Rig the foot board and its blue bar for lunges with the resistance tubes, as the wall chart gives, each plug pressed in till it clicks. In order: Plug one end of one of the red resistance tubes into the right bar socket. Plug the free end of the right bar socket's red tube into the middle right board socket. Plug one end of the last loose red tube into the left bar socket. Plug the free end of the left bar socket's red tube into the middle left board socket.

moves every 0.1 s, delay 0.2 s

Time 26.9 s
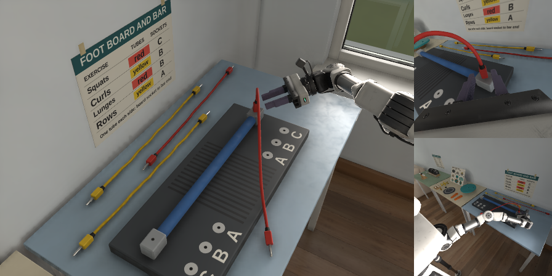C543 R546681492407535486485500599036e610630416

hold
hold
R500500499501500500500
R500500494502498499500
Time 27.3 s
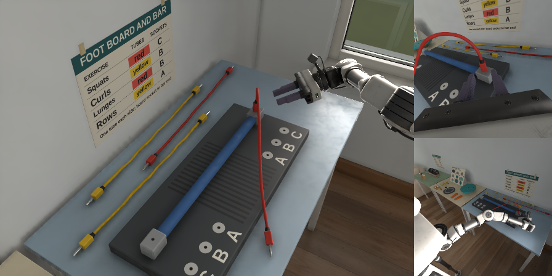C543 R551679493407535486485500599036e611629417

R500499486503496499500
R500499473505493498500
R501500461507490496500
R501500450509486495500e474484470
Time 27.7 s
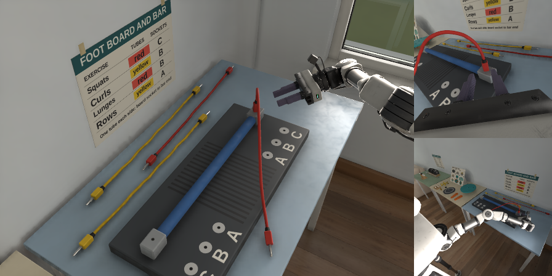C543 R551679489408536483481497598036e607627413

R502499443510484494500e473482466
R502499440511483494500
R501499439511483494500
R502500439511482494500e477485456
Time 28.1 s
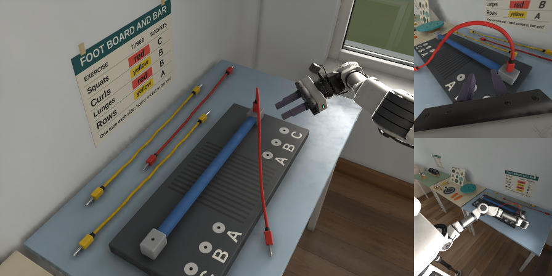C543 R552679469415545472463487592036e595620399

R502499439511482494500e482478457
R502499439511482494500e483481452
R502499439511483493500e483487448
R502500439511483493500e485492445
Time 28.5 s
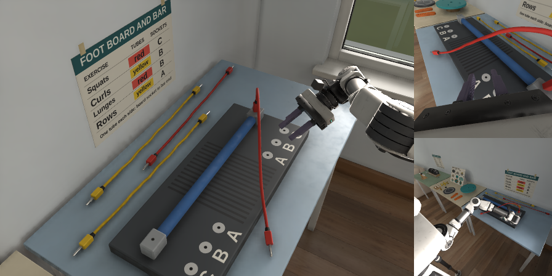C543 R553678445427556462442477578036e587613381

R502499439511483494500e488493443
R502499439511482494500e491497440
R502499439511482494500e495497437
R502499439511483494500e500497436
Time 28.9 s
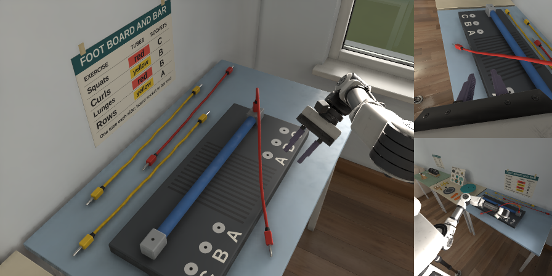C543 R554678420441568457424471558036e582610357

R502499439511483494500e504499435
R502499439511483494500e509500434
R502499441510484494500e514500434
R502499446509485494500e517501440
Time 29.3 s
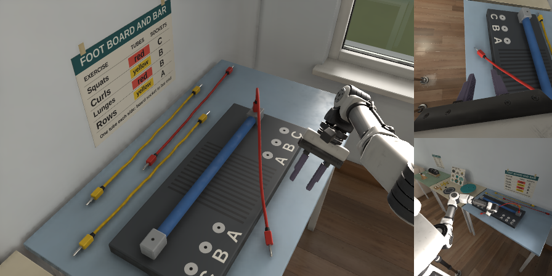C543 R555677396457580457411470534036e583610330

R502499454508487495500e517503450
R501500467506490496500e514503464
R501500479504494498500
R500500490
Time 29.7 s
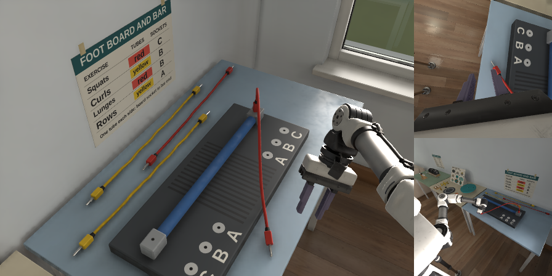C543 R556677375472587461404474512036e590611310

hold
R500500500
hold
hold
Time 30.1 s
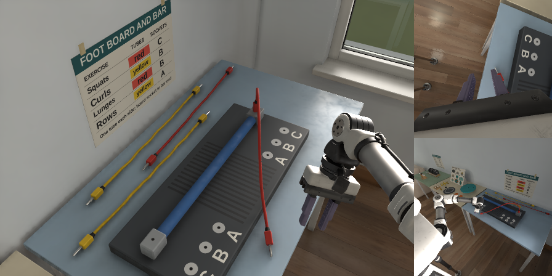C543 R556677371474589462404475508036e591611307

B506498500
B517495500
B531492500
B543489500
B553487500
